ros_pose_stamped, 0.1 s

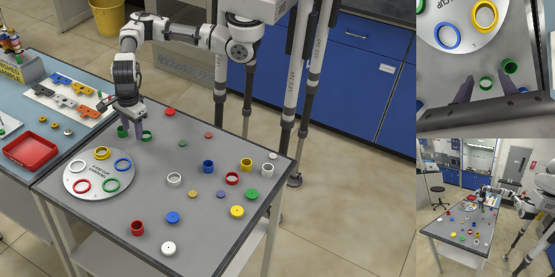R 665 -159 54, 1 -1 -100, -18 -98 0, 54. Base. Camera 1393 579 972, -62 -39 -69, -53 85 0
pose: {position: {x: 0.6654, y: -0.1595, z: 0.0542}, orientation: {x: 0.996, y: -0.092, z: 0.008, w: 0.003}}
gripper: {position: 0.0537}
base: {forward: 0.0000, left: 0.0000, turn_left: 0.000}

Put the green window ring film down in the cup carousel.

pose: {position: {x: 0.6349, y: -0.1458, z: 0.0492}, orientation: {x: 0.996, y: -0.091, z: 0.004, w: 0.001}}
base: {forward: 0.0000, left: 0.0002, turn_left: 0.000}
